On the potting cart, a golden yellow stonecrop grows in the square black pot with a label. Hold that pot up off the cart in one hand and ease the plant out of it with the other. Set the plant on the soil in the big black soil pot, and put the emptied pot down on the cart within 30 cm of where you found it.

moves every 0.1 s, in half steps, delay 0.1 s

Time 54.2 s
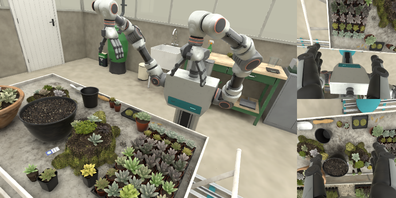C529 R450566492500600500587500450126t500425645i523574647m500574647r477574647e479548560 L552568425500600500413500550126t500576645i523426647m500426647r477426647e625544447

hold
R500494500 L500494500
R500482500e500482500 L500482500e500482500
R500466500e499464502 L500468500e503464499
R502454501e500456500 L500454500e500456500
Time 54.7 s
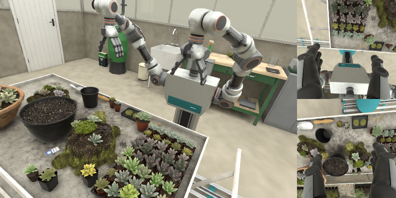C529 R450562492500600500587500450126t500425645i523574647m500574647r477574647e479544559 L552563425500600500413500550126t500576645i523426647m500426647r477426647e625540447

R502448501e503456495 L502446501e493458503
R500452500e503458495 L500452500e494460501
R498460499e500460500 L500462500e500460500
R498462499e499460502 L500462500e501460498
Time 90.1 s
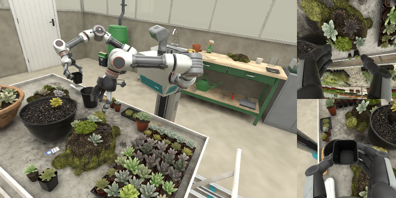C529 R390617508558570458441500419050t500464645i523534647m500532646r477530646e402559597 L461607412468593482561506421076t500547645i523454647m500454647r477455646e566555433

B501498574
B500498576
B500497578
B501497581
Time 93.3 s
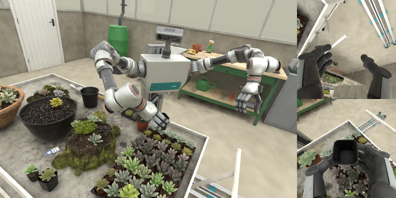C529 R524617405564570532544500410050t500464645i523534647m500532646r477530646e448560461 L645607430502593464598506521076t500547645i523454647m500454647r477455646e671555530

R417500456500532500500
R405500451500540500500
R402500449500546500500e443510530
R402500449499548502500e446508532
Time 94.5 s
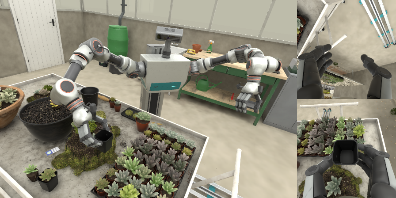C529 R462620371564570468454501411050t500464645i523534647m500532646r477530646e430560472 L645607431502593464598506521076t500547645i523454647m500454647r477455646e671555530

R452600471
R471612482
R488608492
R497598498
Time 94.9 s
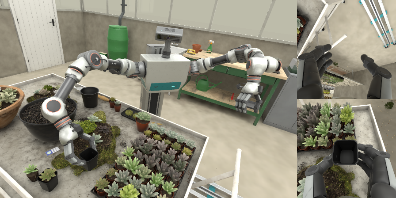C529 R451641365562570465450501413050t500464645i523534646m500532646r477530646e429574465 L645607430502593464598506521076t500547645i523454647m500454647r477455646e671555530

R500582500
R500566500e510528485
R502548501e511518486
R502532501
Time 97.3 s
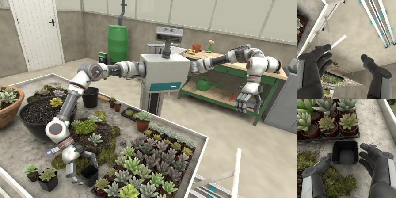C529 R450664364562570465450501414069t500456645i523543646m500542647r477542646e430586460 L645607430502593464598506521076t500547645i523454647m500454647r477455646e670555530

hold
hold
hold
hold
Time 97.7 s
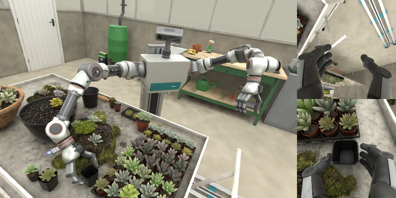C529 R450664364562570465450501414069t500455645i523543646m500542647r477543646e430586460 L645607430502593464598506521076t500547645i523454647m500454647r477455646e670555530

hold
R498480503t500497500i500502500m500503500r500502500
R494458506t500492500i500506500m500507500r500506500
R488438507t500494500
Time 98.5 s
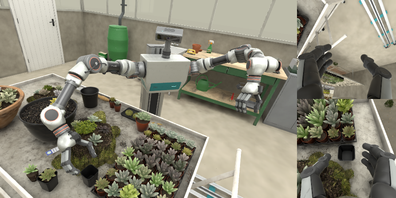C529 R446644367561570464450500414082t500449645i523549646m500549647r477548646e427573467 L645607430502593464598506521076t500547645i523454647m500454647r477455646e671555530

R469416518
R473426516
R478442512
R488468507
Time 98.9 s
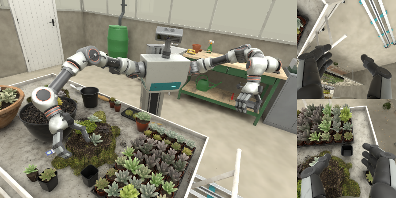C529 R439627371561570464450500414082t500449645i523549646m500549647r477548646e425566472 L645607430502593464598506521076t500547645i523454647m500454647r477455646e671555530

R497490501
hold
hold
hold
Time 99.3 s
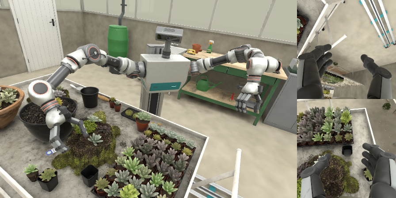C529 R438624371562570465450500414082t500449645i523549646m500549647r477548646e425566472 L645607430502593464598506521076t500547645i523454647m500454647r477455646e670555530

hold
hold
hold
hold
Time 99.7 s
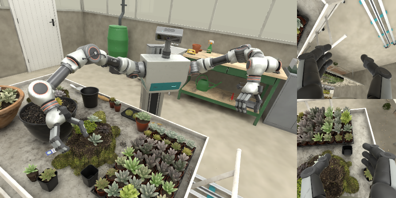C529 R438624371562570465450500413082t500449645i523549646m500549647r477548646e425566472 L645607430502593464598506521076t500547645i523454647m500454647r477455646e670555530

hold
hold
hold
hold
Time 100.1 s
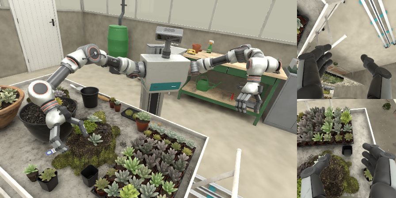C529 R438624371562570465450500413082t500449645i523549646m500549647r477548646e425566472 L645607430502593464598506521076t500547645i523454647m500454647r477455646e670555530

hold
hold
hold
hold
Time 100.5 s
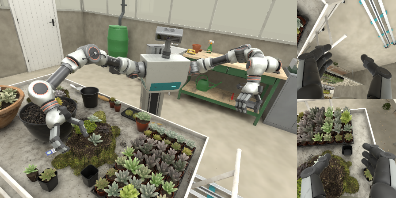C529 R438624371562570465450500413082t500449645i523549646m500549647r477548646e425566472 L645607430502593464598506521076t500547645i523454647m500454647r477455646e670555530

done
